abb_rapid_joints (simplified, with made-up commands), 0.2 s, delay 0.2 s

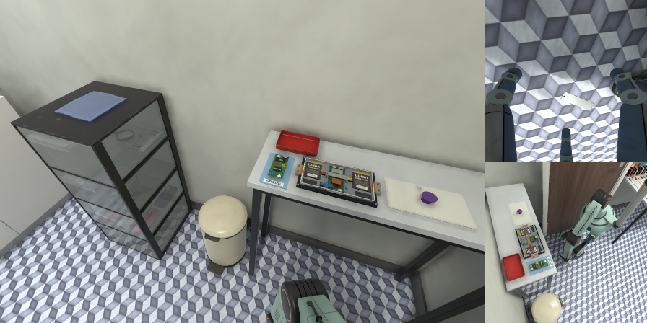R joints -13 109 60 -12 8 -136, 249 95 101, -16 -2 -99, -93 33 15, 142, tips 0 -82 147, 71 41 147, -71 41 147. Torso joints 80. Base. Camera 86 217 1330, 73 6 -68, 8 -100 0
MoveAbsJ [-12.8,108.6,59.9,-12.3,8.1,-135.9], v10, fine, tool0;
g_MoveTo 142.1;
Set_thumb [0.0,-81.9,146.8];
Set_index [70.7,41.2,146.7];
Set_middle [-70.5,40.7,146.5];
Set_torso [80.1];
Set_base [0.0,0.0,0.0];

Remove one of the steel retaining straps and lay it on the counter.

MoveAbsJ [-12.6,108.3,61.0,-11.1,6.7,-137.3], v30, fine, tool0;
g_MoveTo 112.4;
Set_thumb [0.0,-65.9,147.1];
Set_index [54.4,31.4,147.1];
Set_middle [-52.6,30.3,146.9];
Set_base [0.2,0.0,0.0];
